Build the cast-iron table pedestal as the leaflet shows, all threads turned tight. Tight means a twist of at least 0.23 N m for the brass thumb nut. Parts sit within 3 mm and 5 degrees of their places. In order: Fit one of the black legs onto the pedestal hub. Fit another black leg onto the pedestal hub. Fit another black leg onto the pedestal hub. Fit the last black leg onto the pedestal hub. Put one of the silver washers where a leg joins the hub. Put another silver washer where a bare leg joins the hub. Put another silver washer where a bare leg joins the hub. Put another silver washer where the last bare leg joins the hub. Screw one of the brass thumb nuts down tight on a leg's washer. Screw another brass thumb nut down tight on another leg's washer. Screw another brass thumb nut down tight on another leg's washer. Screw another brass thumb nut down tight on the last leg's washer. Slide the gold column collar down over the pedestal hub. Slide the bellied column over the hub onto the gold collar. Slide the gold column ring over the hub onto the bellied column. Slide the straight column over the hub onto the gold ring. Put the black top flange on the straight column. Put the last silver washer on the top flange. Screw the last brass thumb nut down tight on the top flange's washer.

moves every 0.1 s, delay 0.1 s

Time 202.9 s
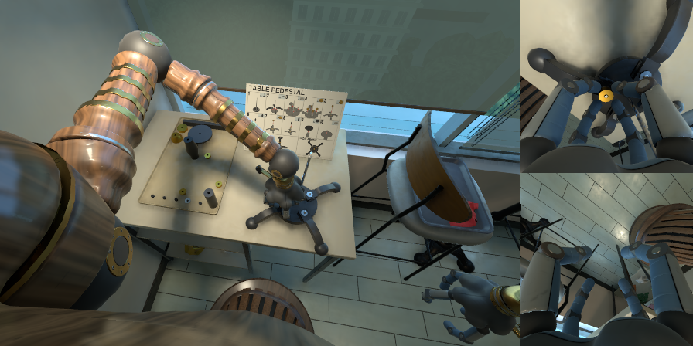C557 R637690259500600500405500531080t500450679i550500679m500550679r450500679e654570169 L521691342509599504494496600035t500527679i527500679m499473679r473500679e432568375

L498501499t500496500i494500500m501506500r505500500
L498503499t500496501i494500500r505500500
Lt500496500i494500499m500506499r505500499
L499500499500504500500t500500499i499500499m500506500r505500500
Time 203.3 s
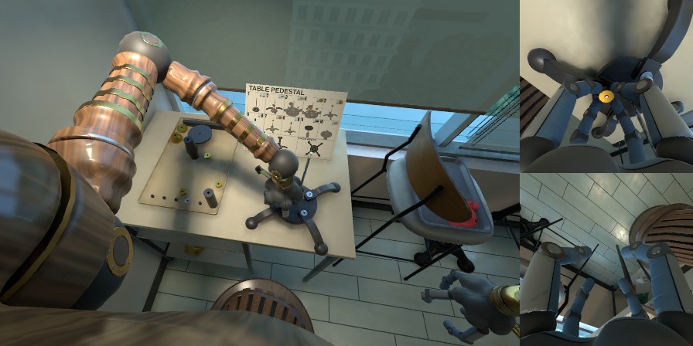C557 R637690259500600500405500531080t500450679i550500679m500550679r450500679e654570169 L520692343509599504494496600027t500524679i523500680m500477679r477500679e432569375

L500500499502523501500t500501500m500506500r505500500
L500500499504539501500t500491496i487500493m500511494r510500494
L499499500503529501500t500483492i476502487m501520487r520499487
Lt500476487i465504479m502529479r528497480
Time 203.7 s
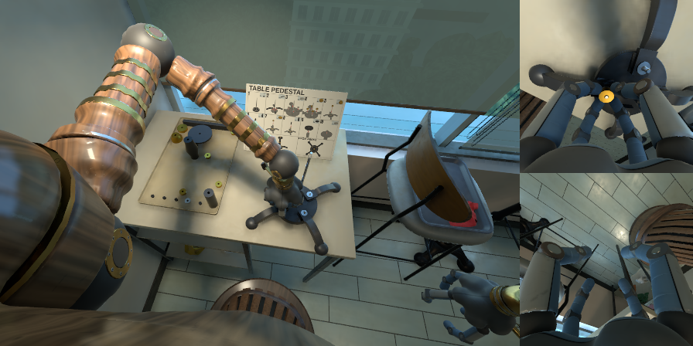C557 R637690259500600500405500531080t500450679i550500679m500550679r450500679e654570169 L521692342509599504526493596023t500524679i523497679m499481680r480502679e436563376

Li466507479m505529480r528496481
Li467509479
L499498500501504500500m507529480
L499498500502523500500i468510479r528495481e514483500
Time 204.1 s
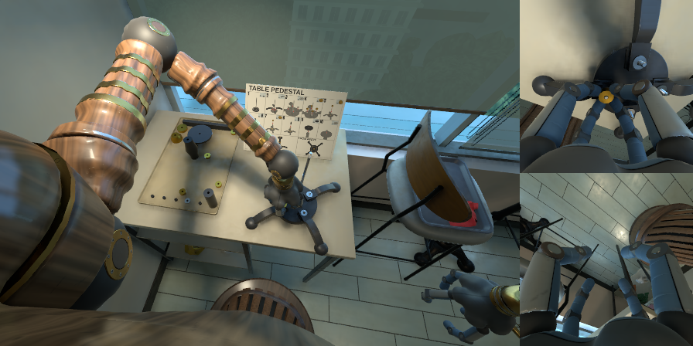C557 R637690259500600500405500531080t500450679i550500679m500550679r450500679e654570169 L520692342509600504534493594020t500521679i521495679m497482678r481502678e437562376

L499498500504539501500
L499498500503530501500i468514480m510528481r527493482
Lt500479487i469517480m513527481r526492483
Li469519480m514527482r526491483
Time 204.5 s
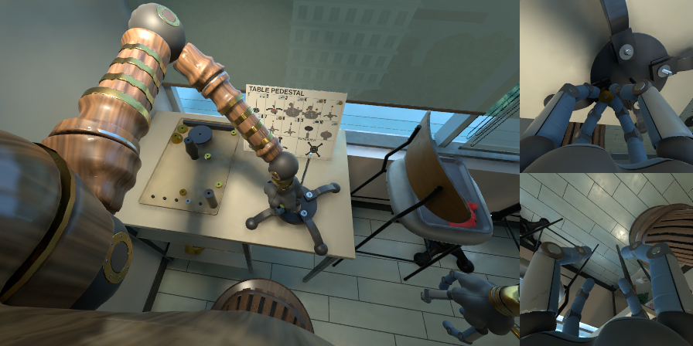C557 R637691259500600500405500531080t500450679i550500679m500550679r450500679e654571169 L520693342509600505567491574019t500521678i520491678m493483677r482503677e444555376

hold
Lt499478487i469520480m516527482r525490484
Lt499478487i468521480m516526482
Lt499479487i468522479m517526482
